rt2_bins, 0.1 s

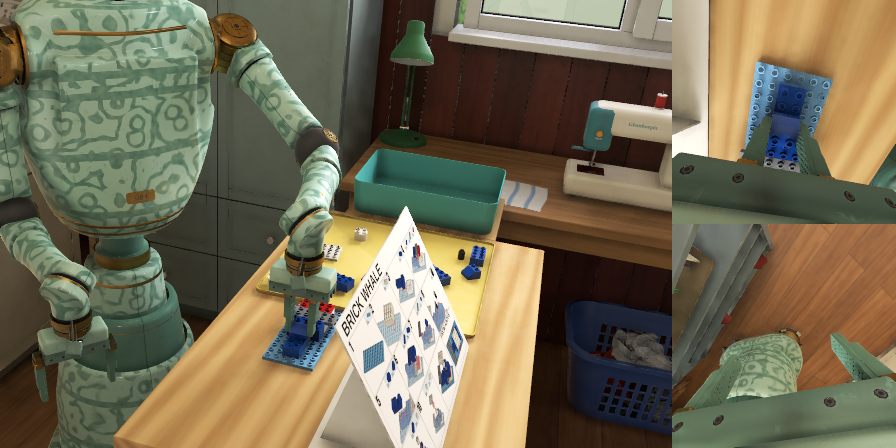R 358 -203 713, 0 0 -100, 0 -100 0, 110. L 547 151 844, 1 0 -100, -78 -63 0, 31. Base. Camera 1485 -445 1579, -74 52 -43, 55 84 7

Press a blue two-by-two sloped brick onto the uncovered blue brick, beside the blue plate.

0 128 128 128 128 128 128 0 128 128 128 128 128 128 255 128 128 128
